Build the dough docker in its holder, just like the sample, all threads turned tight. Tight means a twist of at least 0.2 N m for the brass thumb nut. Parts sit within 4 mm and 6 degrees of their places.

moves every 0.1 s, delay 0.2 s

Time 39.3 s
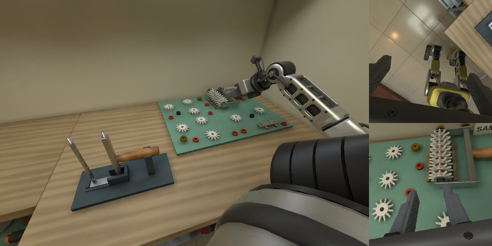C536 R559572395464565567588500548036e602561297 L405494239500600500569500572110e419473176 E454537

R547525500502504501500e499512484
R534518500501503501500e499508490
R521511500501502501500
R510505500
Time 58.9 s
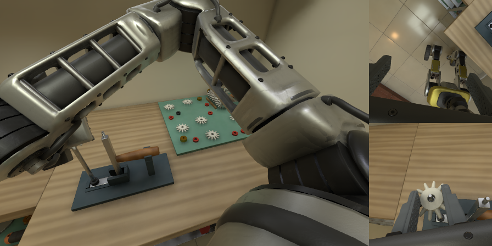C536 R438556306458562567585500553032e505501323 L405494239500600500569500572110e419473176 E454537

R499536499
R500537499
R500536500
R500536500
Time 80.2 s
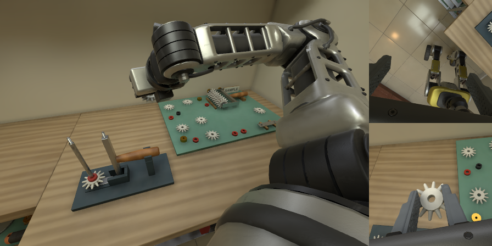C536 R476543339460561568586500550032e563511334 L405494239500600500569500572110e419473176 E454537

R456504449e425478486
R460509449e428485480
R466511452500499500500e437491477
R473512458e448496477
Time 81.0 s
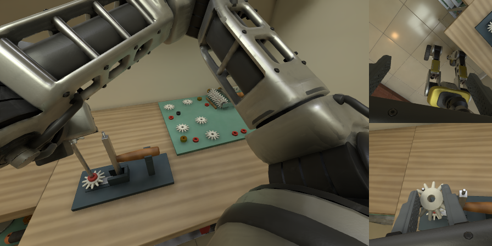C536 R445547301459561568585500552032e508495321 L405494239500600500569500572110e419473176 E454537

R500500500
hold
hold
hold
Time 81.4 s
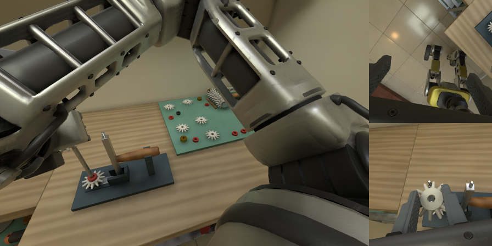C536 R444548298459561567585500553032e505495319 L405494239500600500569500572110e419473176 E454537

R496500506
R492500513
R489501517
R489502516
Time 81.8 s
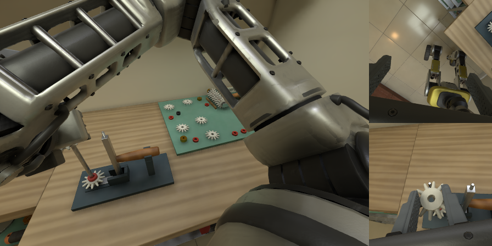C536 R443548300459561567585500552032e505495320 L405494239500600500569500572110e419473176 E454537

R492503512
R495502508
R498505503
R499510500
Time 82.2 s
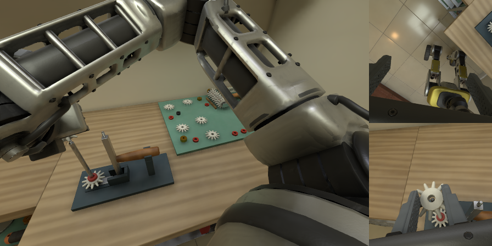C536 R439549306459561567585500552032e507497322 L405494239500600500569500572110e419473176 E454537

R500514499
R500516500
R500520500
R500525500
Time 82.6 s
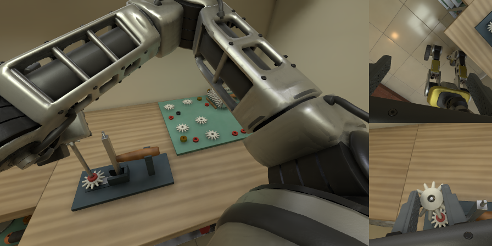C536 R438553307459561567585500552032e506499323 L405494239500600500569500572110e419473176 E454537

R500532500e490514501
R499538499e487517500
R499541499e486520500
R500541500
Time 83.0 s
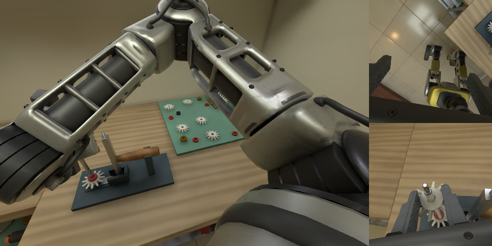C536 R438565307459561567585500553032e502504323 L405494239500600500569500572110e419473176 E454537

R500536500
R500531500
R500522500
R500512500
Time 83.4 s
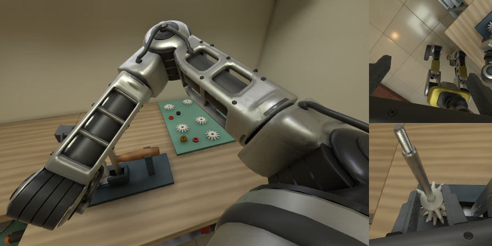C536 R438581306459561567585500553032e497514323 L405494239500600500569500572110e419473176 E454537

R500505500
hold
hold
hold
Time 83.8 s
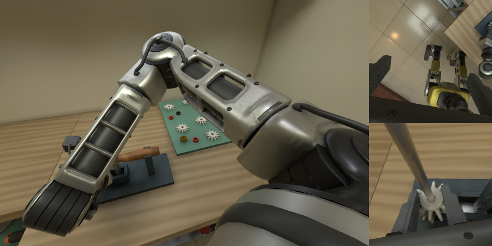C536 R438586307459561567585500553032e495518323 L405494239500600500569500572110e419473176 E454537

R500500499500500500510
R500500500500500500509
R500500500
hold
R500496500
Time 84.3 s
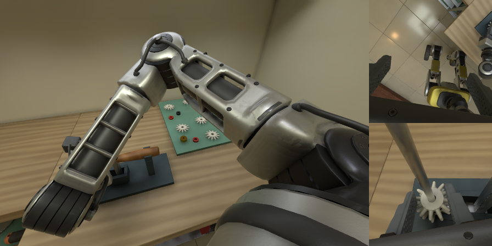C536 R438586306459561567585500553041e495518323 L405494239500600500569500572110e419473176 E454537

R500490500
R500479500
R500466500e511477502
R500453500e515469500
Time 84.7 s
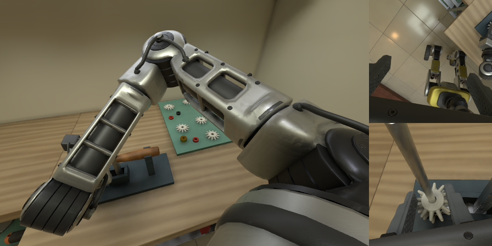C536 R438585306458561567585500553041e495517323 L405494239500600500569500572110e419473176 E454537

R500444500e518467499
R500439500500500500500e522466499
R501437501
R509450510500499500496
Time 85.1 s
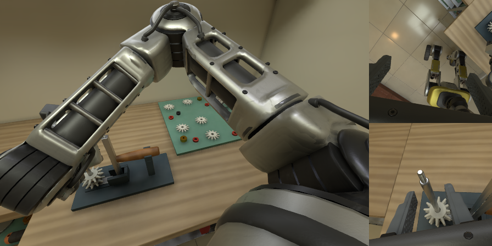C536 R438566306458561567585500553041e501506323 L405494239500600500569500572110e419473176 E454537

R521475525500496500500
R532499537500494500500
R538514542500493500500
R540520542500493500500e573525523
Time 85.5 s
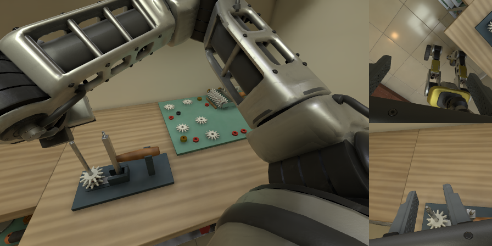C536 R442546311457561566584500555037e515497326 L405494239500600500569500572110e419473177 E454537

R541522541500492500500e578530514
R541522540500492500500e581536505
R543524538500491500500e583542493
R544524536500491500500
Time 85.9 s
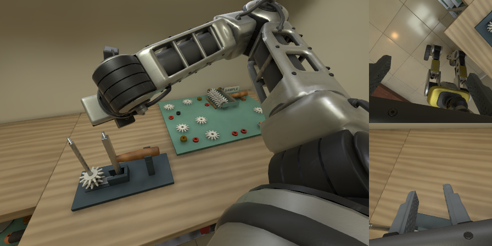C536 R459553329449561561577500564037e545507336 L405494239500600500569500572110e419473176 E454537

R545525534500490500500
R547527531500491500500
R549528528500494500500
R550529523500496500500
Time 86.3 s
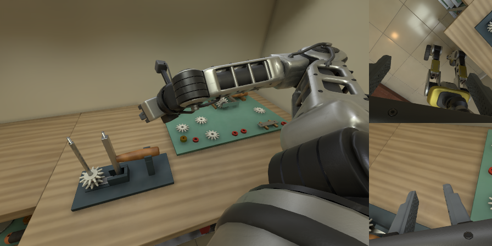C536 R477563344442562553567500574037e580526329 L405494239500600500569500572110e419473176 E454537

R551531516500497500500e540530446
R549531507500497500500e533523446
R542528498501497500500
R532522493
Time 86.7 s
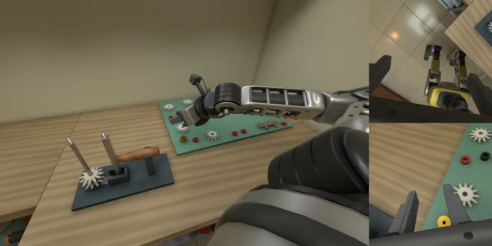C536 R498576354438562548562501579037e602542307 L405494239500600500569500572110e419473176 E454537

R521514492500499499500
R511508494
hold
hold
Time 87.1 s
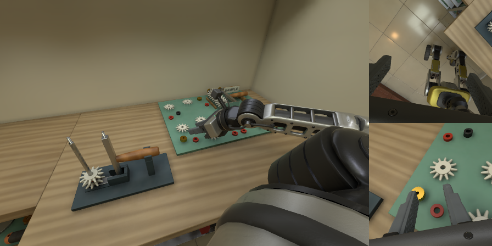C536 R512585352436561547559500581037e610545291 L405494239500600500569500572110e419473176 E454537

R500500500500500500500
hold
hold
R500505500
R499510501
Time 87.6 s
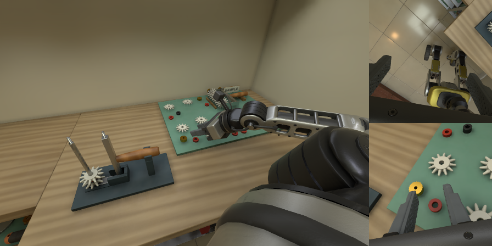C536 R513586352436561546559500581037e610545290 L405494239500600500569500572110e419473176 E454537

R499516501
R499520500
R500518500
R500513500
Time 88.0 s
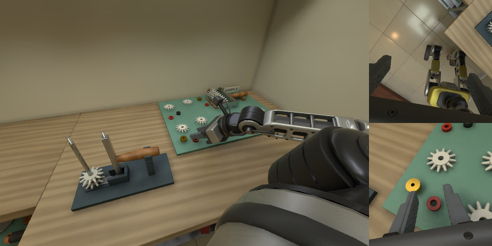C536 R513591352436562546559500581037e610545291 L405494239500600500569500572110e419473176 E454537

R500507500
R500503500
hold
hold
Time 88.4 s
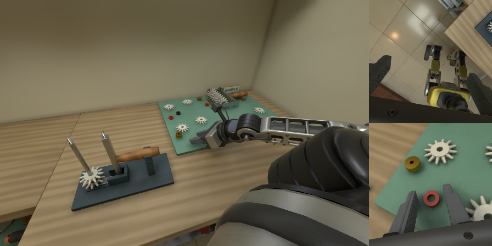C536 R513596352436561546559500581037e609546291 L405494239500600500569500572110e419473176 E454537

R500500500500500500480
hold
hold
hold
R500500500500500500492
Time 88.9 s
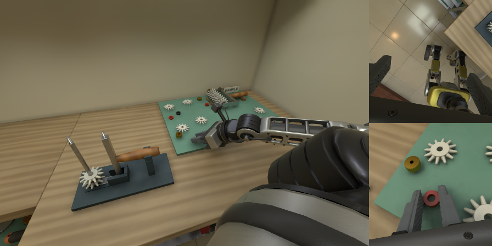C536 R513596352436561546559500581023e609547291 L405494239500600500569500572110e419473176 E454537

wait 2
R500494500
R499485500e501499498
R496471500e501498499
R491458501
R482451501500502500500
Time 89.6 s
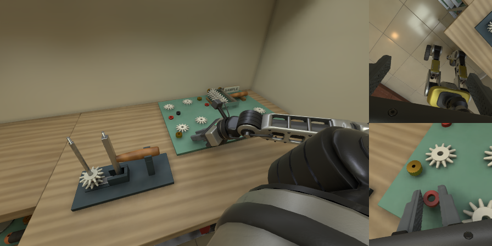C536 R512592352436562546559500581023e609546291 L405494239500600500569500572110e419473176 E454537

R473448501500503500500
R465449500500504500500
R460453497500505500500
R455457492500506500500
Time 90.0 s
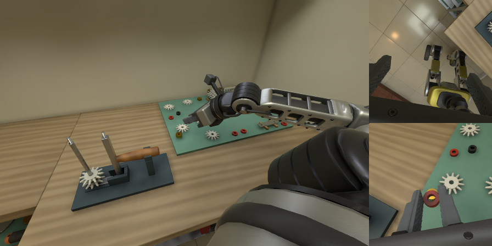C536 R504571352438562548561500579023e607544298 L405494239500600500569500572110e419473176 E454537

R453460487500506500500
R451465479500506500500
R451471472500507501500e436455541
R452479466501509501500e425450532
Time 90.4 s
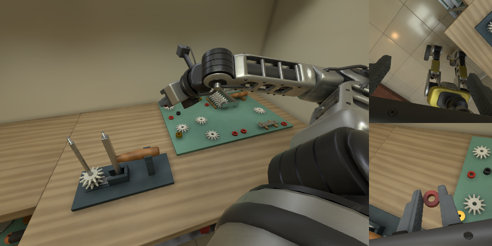C536 R485553348442562553568500574023e591533321 L405494239500600500569500572110e419473176 E454537

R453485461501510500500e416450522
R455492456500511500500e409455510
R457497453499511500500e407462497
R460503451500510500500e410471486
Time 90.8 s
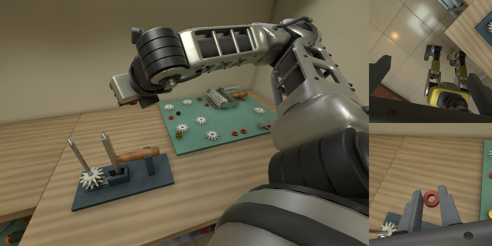C536 R465545333450561561577500564023e560513335 L405494239500600500569500572110e419473176 E454537

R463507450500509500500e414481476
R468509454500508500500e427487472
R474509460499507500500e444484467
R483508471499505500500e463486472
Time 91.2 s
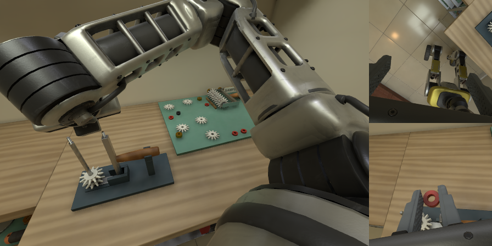C536 R449546312460561568586500551023e522500330 L405494239500600500569500572110e419473176 E454537

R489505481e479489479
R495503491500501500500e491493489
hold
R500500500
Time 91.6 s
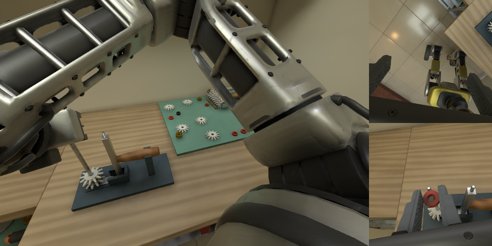C536 R442549301464562570589500546023e504494318 L405494239500600500569500572110e419473176 E454537

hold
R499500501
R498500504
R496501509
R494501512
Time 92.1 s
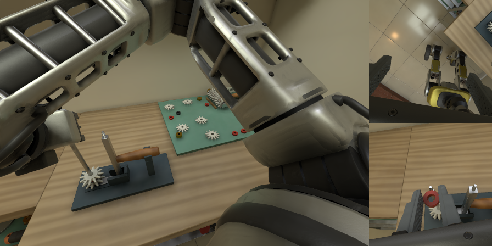C536 R441549301464562570589500545023e503493317 L405494239500600500569500572110e419473176 E454537

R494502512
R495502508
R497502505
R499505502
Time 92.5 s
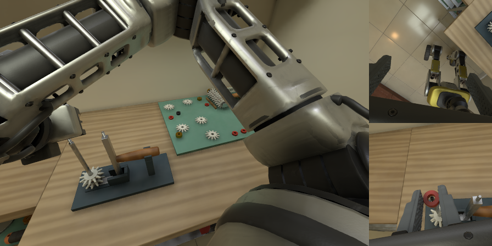C536 R439549306464562570589500545023e504495319 L405494239500600500569500572110e419473176 E454537

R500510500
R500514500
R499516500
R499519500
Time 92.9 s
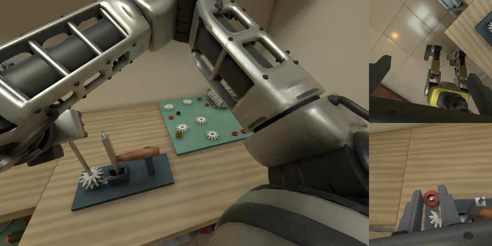C536 R439552307464561570589500545023e504496319 L405494239500600500569500572110e419473176 E454537

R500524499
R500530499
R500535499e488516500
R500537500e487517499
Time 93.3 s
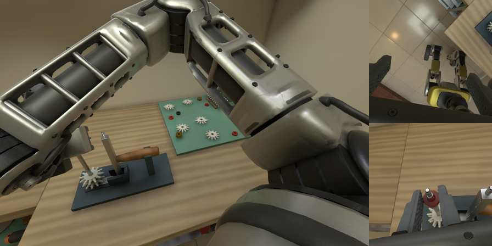C536 R438561307464561570589500545023e501500320 L405494239500600500569500572110e419473176 E454537

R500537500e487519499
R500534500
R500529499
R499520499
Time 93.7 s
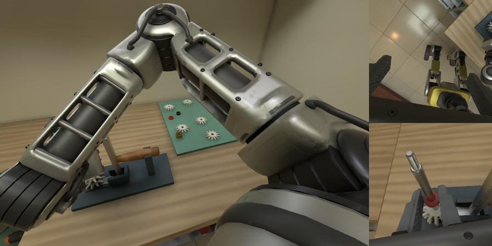C536 R438577306464561570589500545023e495508320 L405494239500600500569500572110e419473176 E454537

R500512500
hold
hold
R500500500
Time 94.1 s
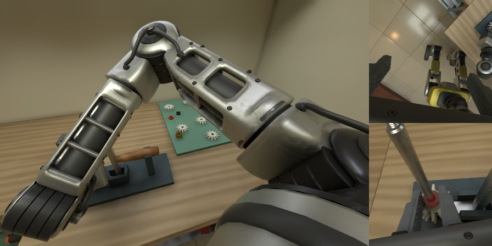C536 R438585306464561570589500545023e492514319 L405494239500600500569500572110e419473176 E454537

hold
R500500500500500500510
R500500500500500500509
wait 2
R500499500
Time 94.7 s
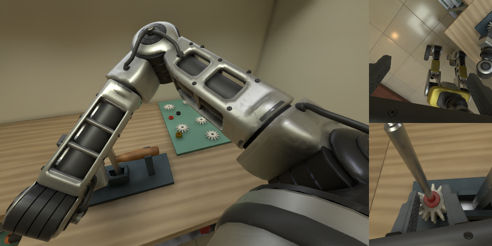C536 R438585306464562570589500546032e492514319 L405494239500600500569500572110e419473176 E454537

R500494499
R501485498
R504472494
R506459489e509474497
R507448485e512468495
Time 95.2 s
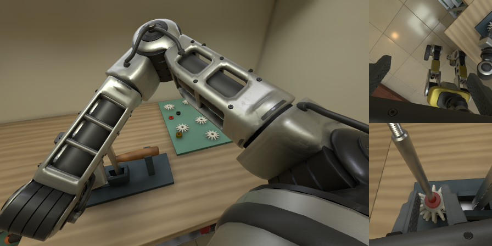C536 R438582306464562570589500545032e493512319 L405494239500600500569500572110e419473176 E454537

R507443488500500500521e516468495
R502448507e524474502
R498457529500501500500
R506472547
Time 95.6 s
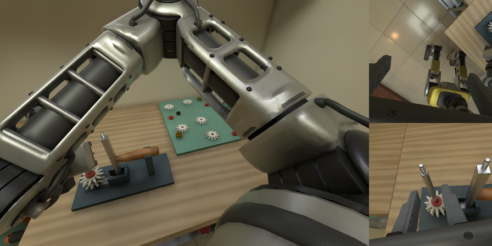C536 R441561301464562570589500546040e498500318 L405494239500600500569500572110e419473176 E454537

R520486554500501500500
R534496553
R542502548e563510522
R547506544500501500500e567514517
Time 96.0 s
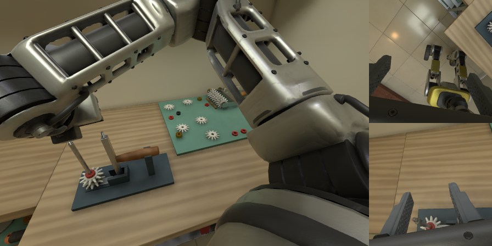C536 R444548318465562570589500545053e516497326 L405494239500600500569500572110e419473176 E454537

R550508541e570521512
R552510538500502500500e571527506
R553511536e571532498
R554511534500502500500e571537490
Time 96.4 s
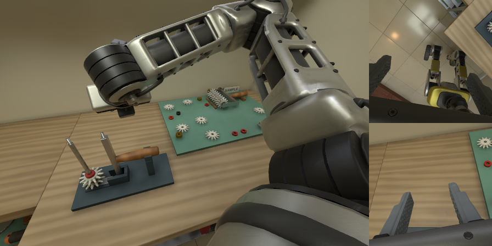C536 R464550337465562570590500544053e544503334 L405494239500600500569500572110e419473176 E454537

R555512534500503500500
R556513533
R556514532500502500500
R556514531500502500500
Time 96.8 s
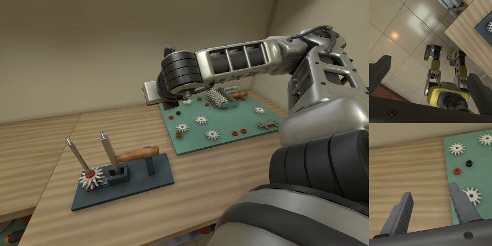C536 R486555352467562571591501542053e574519331 L405494239500600500569500572110e419473176 E454537

R557514531501503500500
R557515530e532544452
R557515529500502499500e525538454
R557515528500502500500e517529458
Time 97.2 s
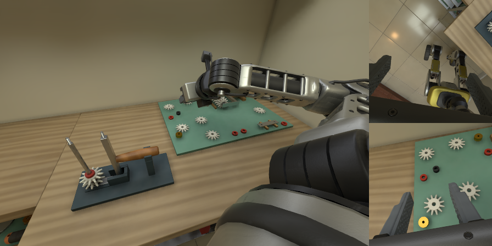C536 R510561366469562572592501539053e597541314 L405494239500600500569500572110e419473176 E454537

R557516528500502500500e513521463
R557516528500502500500e509515469
R558515528500502499500e507509476
R558516527e505505482
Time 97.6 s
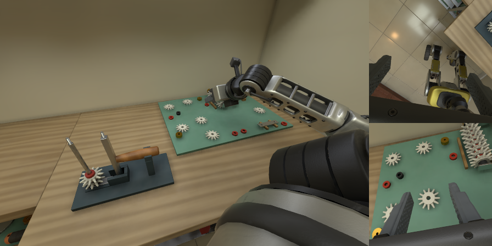C536 R534567378470562573593501537053e605554296 L405494239500600500569500572110e419473176 E454537

R557516526501502500500e503505487
R557516526501502500500e501503493
R558516526500502500500e500501499
R557516526e498500505
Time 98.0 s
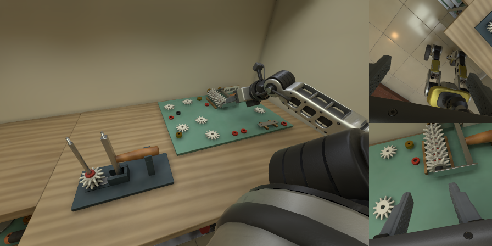C536 R559574390472562574594501535053e607557287 L405494239500600500569500572110e419473176 E454537

R554515525500501499500e497500509
R545513520501502499500e496500511
R535510515e496501510
R529508513e496500511
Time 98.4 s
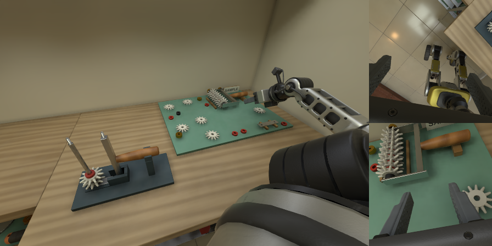C536 R583581401474562574594501533053e607557289 L405494239500600500569500572110e419473176 E454537

R526507511e496499511
R516504507e497499507
hold
hold
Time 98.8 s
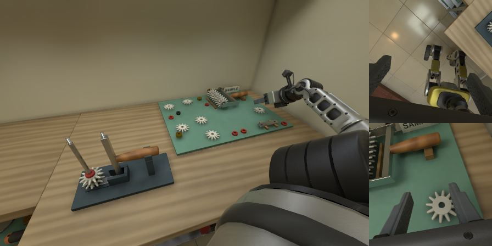C536 R596585407475561575595500532053e605557294 L405494239500600500569500572110e419473176 E454537

hold
R500505500
R499510500
R499516500500501500500
